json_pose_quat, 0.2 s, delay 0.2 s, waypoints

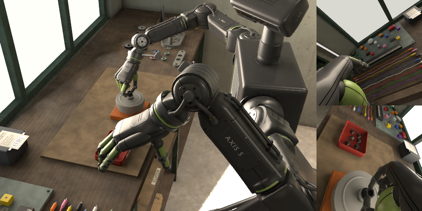R 486 -278 110, -1 -1 -100, 47 88 -1, 7, tips 18 31 107, 18 61 108, 7 45 62, -10 43 56, -22 42 51. L 327 441 457, 0 0 -100, -100 0 0, 96, tips 15 12 123, 21 -106 124, 4 -106 125, -13 -107 122, -28 -104 102. Base. Camera 227 951 976, 9 -80 -59, -99 -12 1
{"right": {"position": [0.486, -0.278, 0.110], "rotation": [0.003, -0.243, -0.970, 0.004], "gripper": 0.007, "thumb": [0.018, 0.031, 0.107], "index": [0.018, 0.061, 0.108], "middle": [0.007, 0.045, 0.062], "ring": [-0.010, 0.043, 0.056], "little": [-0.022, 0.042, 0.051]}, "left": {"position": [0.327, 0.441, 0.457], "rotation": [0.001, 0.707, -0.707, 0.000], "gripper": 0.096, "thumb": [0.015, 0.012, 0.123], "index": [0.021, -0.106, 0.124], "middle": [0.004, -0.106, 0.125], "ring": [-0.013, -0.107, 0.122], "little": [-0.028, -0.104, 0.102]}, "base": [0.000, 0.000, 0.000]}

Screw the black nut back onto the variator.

{"right": {"position": [0.484, -0.280, 0.108], "rotation": [0.002, -0.479, -0.878, 0.007], "gripper": 0.000, "thumb": [0.018, 0.040, 0.102], "index": [0.020, 0.049, 0.101]}, "left": {"rotation": [0.000, 0.707, -0.707, 0.000]}}
